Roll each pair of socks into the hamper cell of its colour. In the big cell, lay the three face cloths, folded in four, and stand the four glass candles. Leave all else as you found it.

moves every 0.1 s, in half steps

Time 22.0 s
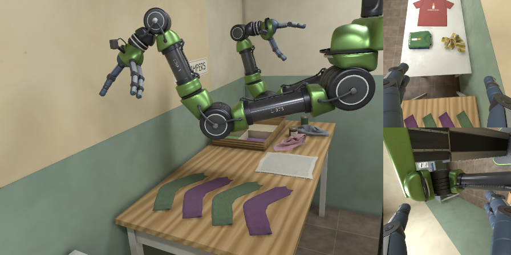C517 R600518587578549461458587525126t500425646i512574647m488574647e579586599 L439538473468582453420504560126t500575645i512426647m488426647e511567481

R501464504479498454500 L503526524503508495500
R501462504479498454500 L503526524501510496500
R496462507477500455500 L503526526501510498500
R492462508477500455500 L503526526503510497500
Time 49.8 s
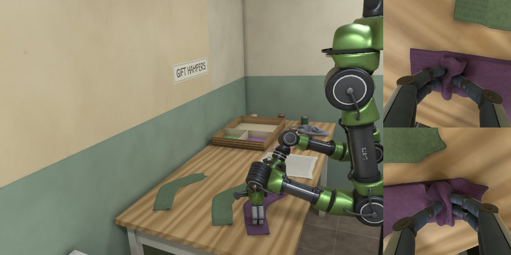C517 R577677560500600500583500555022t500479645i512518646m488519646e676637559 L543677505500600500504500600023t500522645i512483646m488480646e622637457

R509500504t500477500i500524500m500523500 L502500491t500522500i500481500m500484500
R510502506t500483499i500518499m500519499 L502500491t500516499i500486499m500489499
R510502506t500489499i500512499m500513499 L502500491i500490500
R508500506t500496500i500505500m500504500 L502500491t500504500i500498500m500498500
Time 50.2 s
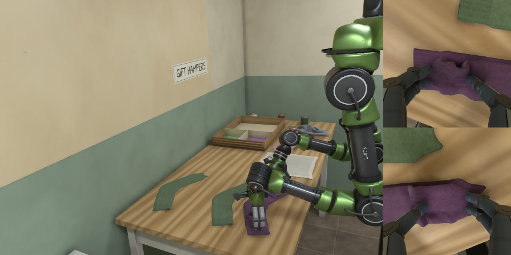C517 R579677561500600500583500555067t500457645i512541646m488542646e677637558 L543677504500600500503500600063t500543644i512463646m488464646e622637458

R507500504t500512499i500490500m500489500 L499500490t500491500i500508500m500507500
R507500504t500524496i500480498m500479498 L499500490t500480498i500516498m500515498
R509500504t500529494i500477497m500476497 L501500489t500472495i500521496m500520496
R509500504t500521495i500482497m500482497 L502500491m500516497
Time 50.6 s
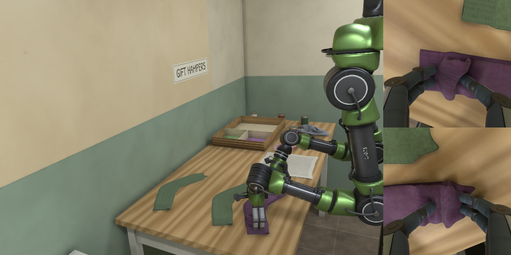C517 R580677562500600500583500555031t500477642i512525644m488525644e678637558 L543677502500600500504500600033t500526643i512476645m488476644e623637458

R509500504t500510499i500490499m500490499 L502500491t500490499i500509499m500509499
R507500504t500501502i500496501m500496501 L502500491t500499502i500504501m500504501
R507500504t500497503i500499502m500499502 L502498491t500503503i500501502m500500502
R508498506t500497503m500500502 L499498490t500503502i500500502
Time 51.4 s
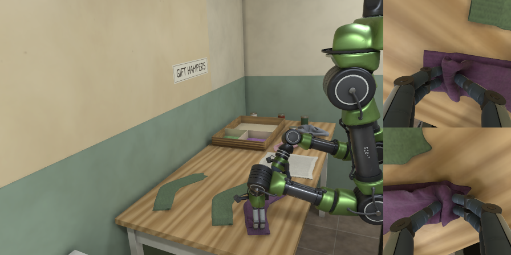C517 R582677563500600500583500555019t500481644i512517645m488517646e680636557 L543677500500600500504500600021t500521644i512484646m488483646e624637459

Lt500501501i500499501
Rt500499501i500501501 Lt500509501i500487501m500489501
Rm500501500 Lt500517501i500482501m500483501
Lt500518500
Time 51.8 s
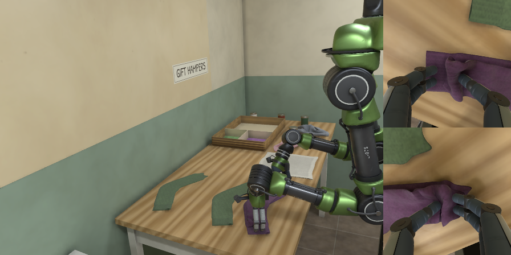C517 R582677563500600500583500555020t500480645i512517646m488517646e680636557 L543677500500600500504500600043t500531645i512472647m488472647e624637459

Lt500514500
Lt500509500
hold
Lt500502500
Lt500499500
Lt500498500
Lt500497500m500498500
Lt500497500i500499499m500499500
Lt500496500i500499500
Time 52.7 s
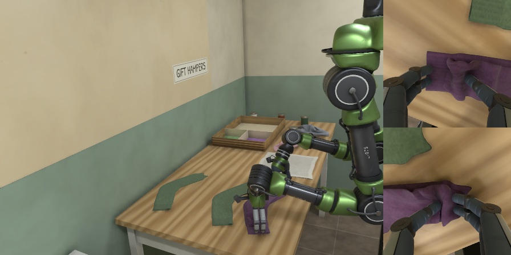C517 R582677563500600500583500555020t500480645i512517646m488518646e680636557 L543677500500600500504500600055t500538645i512466646m488466647e624637459

Lt500496500
hold
Lt500497500
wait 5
Lt500499501
hold
hold
Lt500499500
L501500496
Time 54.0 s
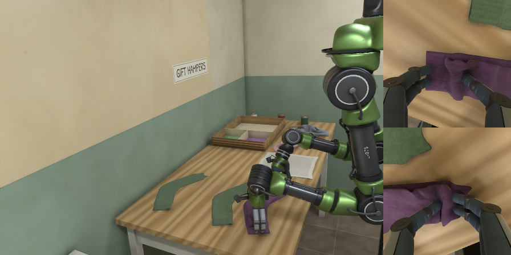C517 R582677563500600500583500555020t500480645i512517646m488518646e680636557 L543677500500600500504500600052t500535646i512466647m488466647e624637459

L500498485
L500496477
L501496473
L500496471t500500499
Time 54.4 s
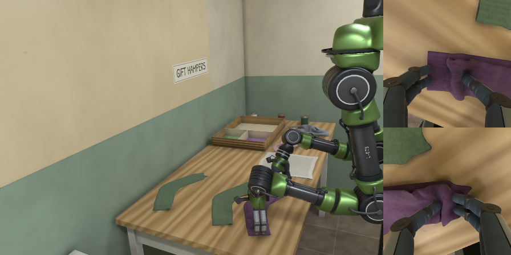C517 R582677563500600500583500555020t500480645i512517646m488518646e680636557 L543676496500600500504500600052t500534646i512466647m488466647e625637460

L500498469
L500498469
L500498469
L500498469
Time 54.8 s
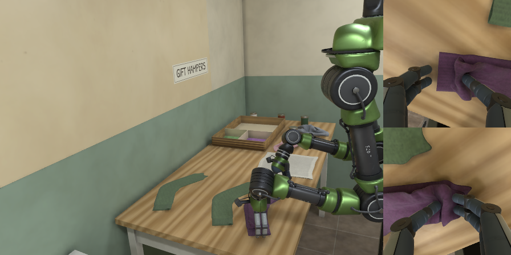C517 R582677563500600500583500555020t500480645i512517646m488518646e680636557 L543676491500600500504500600052t500535645i512465647m488466647e626636461

L500500469
L500500469
L502500468
L502500468t500499501
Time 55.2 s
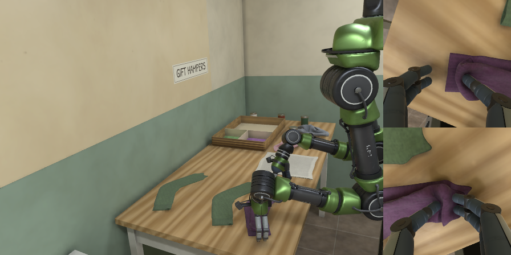C517 R582677563500600500583500555021t500480645i512517646m488518646e680636557 L542676487500600500504500600053t500536645i512465647m488466647e626636463

L502500468
L501500473
hold
hold
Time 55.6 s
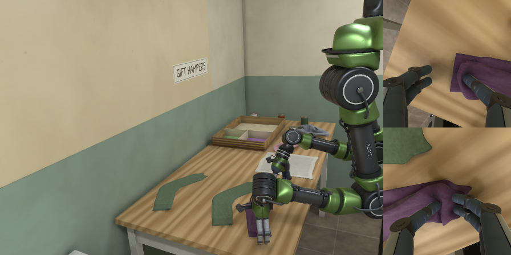C517 R582677563500600500583500555022t500479646i512517646m488518646e680636557 L543676483500600500504500600055t500538646i512465647m488466647e626636465

Lt500496499
Lt500495499
hold
Lt500495499
hold
L499492498
L499478496
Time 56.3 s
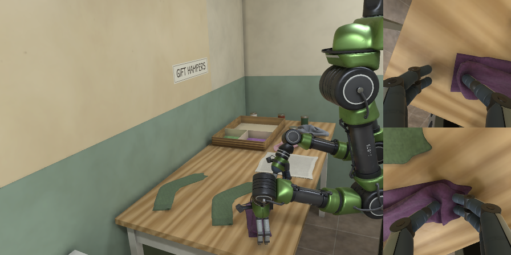C517 R582677563500600500583501555022t500479646i512518646m488518646e680636557 L542675483500600500504500600052t500535645i512465647m488466647e626636465

L497456497
L496434501t500500501
L492422515500496500500t500502501
L486424537500490500500t500503500
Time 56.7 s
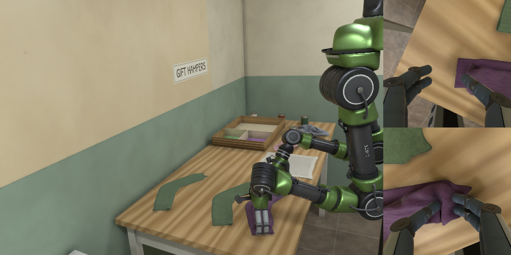C517 R582677563500600500583500555021t500479645i512518646m488518646e680636557 L541666483500600500503500600051t500534646i512465647m488466647e623637465

L481432557500484500500
L476438571500478500500
L477442579500476500500
L475446582502474499500
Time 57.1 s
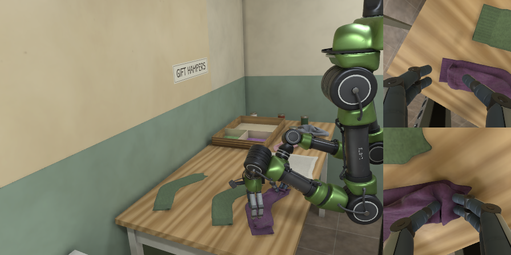C517 R582677563500600500583500555021t500479645i512518646m488518646e680636557 L538656494500600499491501600052t500535645i512465647m488466647e616638463

L474448584502474499500
L474450584502474499500
L474450584502476501500
L474450584501476502500
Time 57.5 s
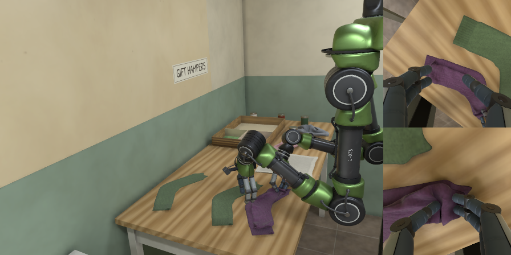C517 R582677563500600500583500555021t500479645i512518646m488518646e680636557 L533648508500600500477501597053t500535645i512465647m488466647e605640464

L474450584501476502500
L474450584500476500500
L476450584502476499500
L476450584502476499500
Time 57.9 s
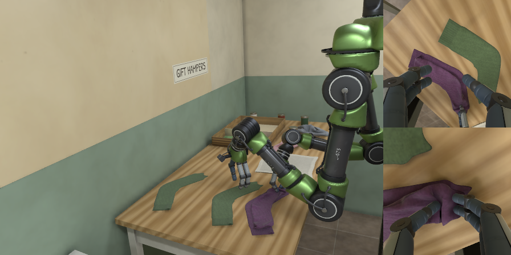C517 R582677563500600500583500555021t500479645i512518646m488518646e680636557 L529640521500600499464501593053t500535645i512465647m488466647e593639470

L476452577502478501500
L481458566501482502500
L486470547501486502500
L493482527
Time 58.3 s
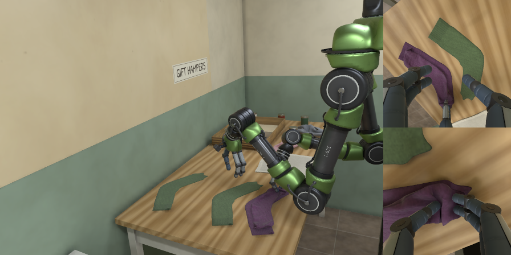C517 R582677563500600500583500555021t500479645i512518646m488518646e680636557 L526634531500600500455500590053t500535645i512465647m488466647e585637478

hold
hold
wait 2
R502498499t500499500i500502500m500501500
R502492499t500495501i500507501m500506501
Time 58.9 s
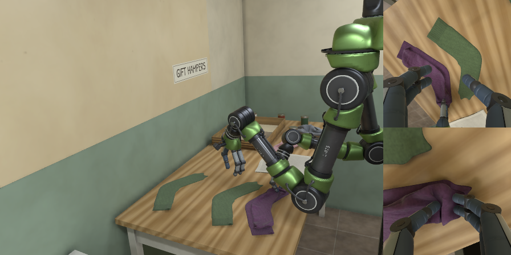C517 R582677563500600500583500555022t500479645i512518646m488518646e680636557 L526634532500600500455500589053t500535645i512465647m488466647e584637479

R502486499t500489501i500513501m500512501
R502480499t500488500i500514500m500514500
R502476501
R505476503
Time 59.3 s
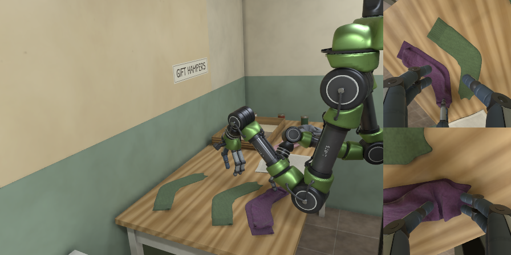C517 R582674563500600500583500555048t500467646i512532646m488532646e680636557 L526634532500600500455500589053t500535645i512465647m488466647e584637479

R510476506i500502500m500502500
R512478507t500499500
R517482508
R517484510
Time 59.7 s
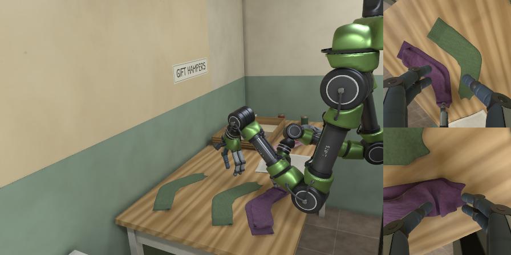C517 R584670564500600500583500555050t500466646i512533647m488533646e680636556 L526634532500600500455500589053t500535645i512465647m488466647e584637479

R515486508
R512488507
hold
hold
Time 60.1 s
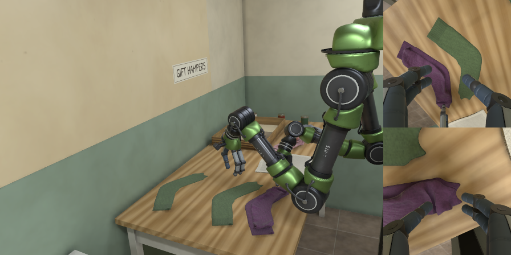C517 R585669566500600500583500555050t500466646i512533647m488533646e681636555 L526634532500600500455500589053t500535645i512465647m488466647e584637479

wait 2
R499504498500498500500t500501500i500499500m500499500
R499508496500496500500t500508498i500495499m500495499
R498516494500494500500t500503500i500497500m500497500
R498520494500492500500t500506499i500495499m500495499
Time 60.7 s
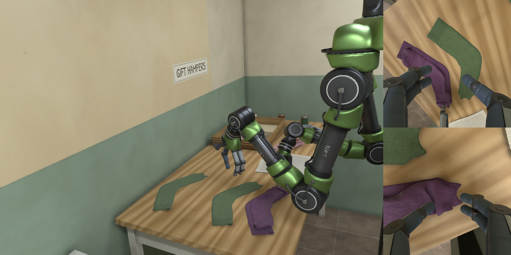C517 R585670565500600500583500556042t500471645i512530646m488530646e681636555 L526634532500600500455500589053t500535645i512465647m488466647e584637479

R498524494500492500500t500513497i500489498m500489498
R498526494500492500500t500502500i500499500m500499500
R498528494t500496501
R499528496t500493502
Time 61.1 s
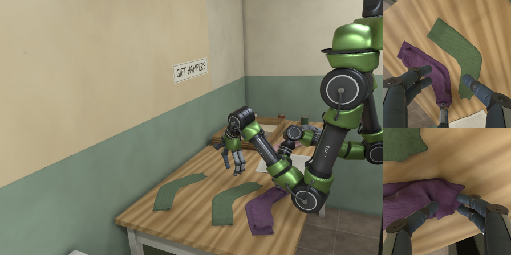C517 R585674565500600500580500560034t500475644i512526646m488526646e681636555 L526634532500600500455500589053t500535645i512465647m488466647e584637479

R499524496i500502501m500502501
R501518498
R501512498
hold
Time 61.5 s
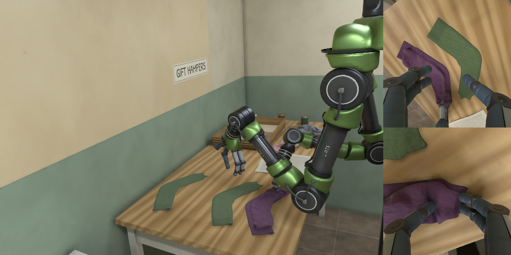C517 R584677564500600500580500560039t500472645i512528647m488528647e681636555 L526634532500600500455500589053t500535645i512465647m488466647e584637479

R502506499t500498501
hold
hold
R499506498t500504501i500495500m500495500
R499506496502500499500
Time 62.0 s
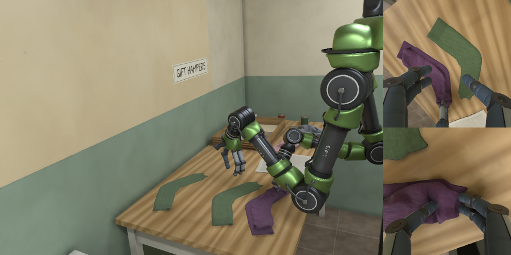C517 R584677564499600499580501560035t500474645i512526647m488526647e681636555 L526634532500600500455500589053t500535645i512465647m488466647e584637479

R496506495t500504500i500495500m500495500
R496506495t500505500i500495500m500495500
R496506495t500505500i500495500m500495500
R496506495i500495500m500495500
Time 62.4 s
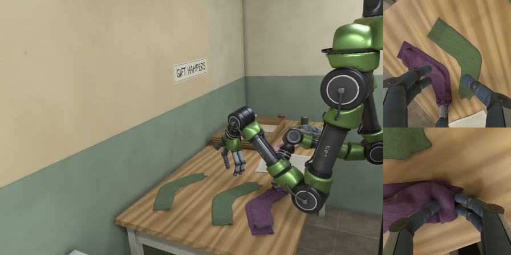C517 R583677563499600500580501560024t500479645i512521646m488520647e681636556 L526634532500600500455500589053t500535645i512465647m488466647e584637479

R497506497t500504500i500495500m500495500
R499506496t500504500i500495500m500495500
R499506496i500495500m500495500
R496506495t500503501i500495500m500495500
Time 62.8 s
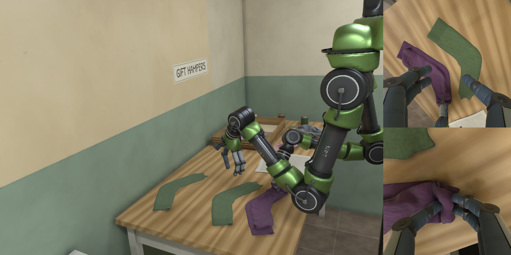C517 R582677563499600500580501560015t500483645i512516647m488515647e680636556 L526634532500600500455500589053t500535645i512465647m488466647e584637479

R496506495t500503501i500495500m500495500
R496506495t500503501i500495500m500495500
R496506495t500504501i500495500m500494500
R496506495t500504501i500495500m500494500
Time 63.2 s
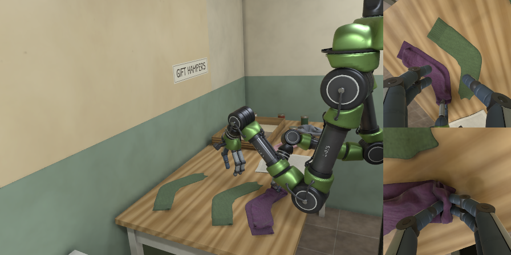C517 R581677562499600500580501560005t500488645i512511647m488510647e679636557 L526634532500600500455500589053t500535645i512465647m488466647e584637479

Rt500504501i500495500m500494500
Rt500502500i500494500m500493499
Rt500499500i500494500m500492499
Ri500493499m500496498
Ri500492499
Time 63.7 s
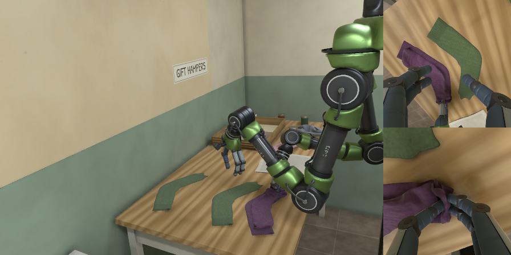C517 R581677562499600500580500560001t500488646i512506648m488508648e679637557 L526634532500600500455500589053t500535645i512465647m488466647e584637479

Rt500510496i500492496m500490495
Rt500518491i500486492m500483492
Rt500525487i500481489m500478489
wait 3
R502500499503500495500 L493496498500502500500t500509500i500492500m500491500
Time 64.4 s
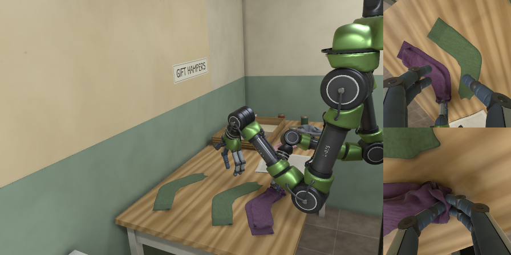C517 R581677561499600500580500560000t500490644i512504647m488506647e679637557 L526634532500600500455500589053t500535645i512465647m488466647e584637479

R499492498506500490500 L480496495t500517500i500483500m500483500
R496482495512500484500 L465492493500504500500t500524500i500476500m500476500
R494472493515500479500 L454490490500506500500t500526500i500478500m500475500
R491470490518500476500 L447490488500506500500t500521501i500479500m500479500
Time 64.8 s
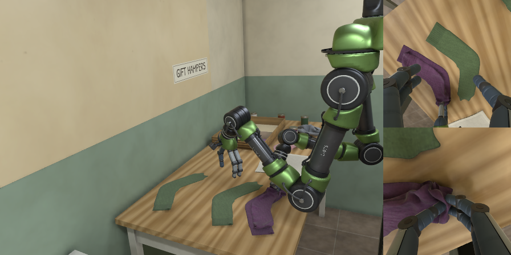C517 R580675561506600505579492560000t500491644i512505647m488506647e674638559 L521633532500600500456500590100t500559646i512443647m488442647e580636480

R489476489520500476500t500522488 L442488487500506500500
R488482487520500476500 L442490487500506500500t500508499i500489499m500491499
R486486487520500476500 L440488488500508500500
R486488487520502474500 L443488489500508500500t500503499
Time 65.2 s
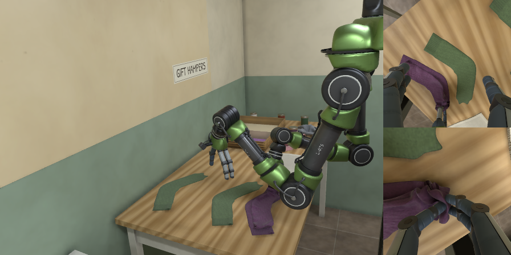C517 R578672560520597515577475559000t500491644i512505647m488506647e663639562 L512631530500600500460500591126t500574646i512427647m488427647e573634482

R484490486520500474500 L440488488500508500500
R484492486520500474500 L440488488
R483494484520500476500 L440488488501506502500
R484498486520500476500 L443488489501506502500
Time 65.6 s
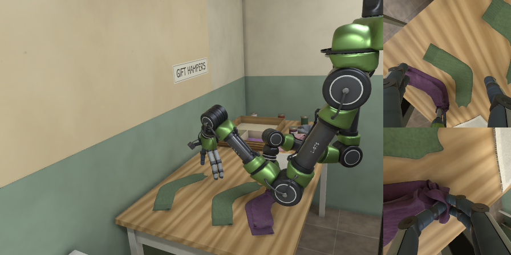C517 R576671558534591526572458555000t500491644i512505647m488506647e652640561 L502630528500600500463501593126t500575645i512426646m488426646e566631483

R483502484520500476500 L443488489501508502500
R484506486520500476500 L443488489500508500500
R484508486520500476500 L441488490500508500500
R484510486518500474500 L440488488500506500500
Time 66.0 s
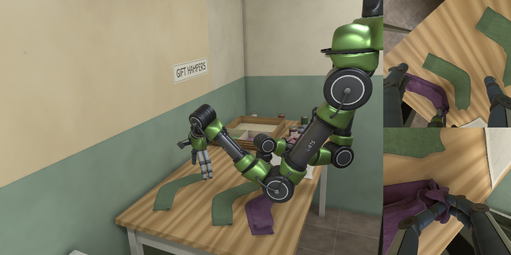C517 R573671556546582535565442549000t500491644i512505647m488506647e641639559 L492628527500600500467500594126t500575645i512426646m488426646e559627484

R486512487518500476500 L443488489500506500500
R489514489517500479500 L452490491501506502500
R492512492514500484500 L462492492
L478494496
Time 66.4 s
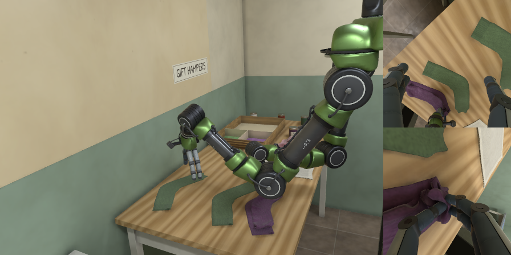C517 R571673554556571542557430543000t500491644i512505647m488506647e633637557 L483627525500600500470500595126t500575645i512426646m488426646e552624484

hold
hold
L502498499500500500500
hold
R502500499
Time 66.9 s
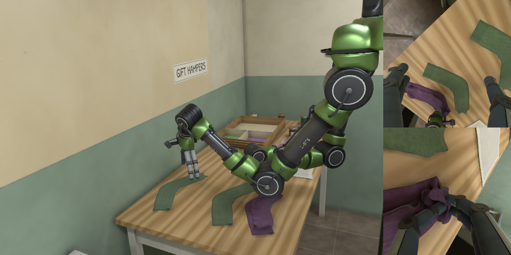C517 R571673554557570544556428542000t500492644i512505647m488506647e632637556 L482626525500600500471500596126t500575645i512426646m488426646e551623484

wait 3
L504498501
hold
hold
R499500498
R495500495 L502498501
R492502492
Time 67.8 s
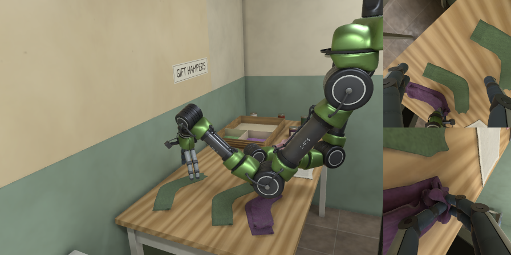C517 R571674554557570544556428542000t500492644i512505647m488506647e632637556 L482626525500600500471500596126t500575645i512426646m488426646e551623484

R490502493
R492500492
R492500492
R494500493
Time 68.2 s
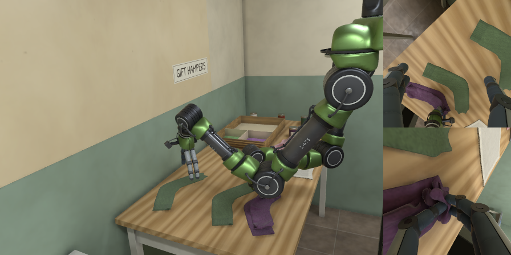C517 R569674552557570544556428542000t500492644i512505647m488506647e630636556 L482626525500600500471500596126t500575645i512426646m488426646e551623484

hold
hold
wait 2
Rt500518490i500485491m500482490
Rt500505496i500498496m500496495
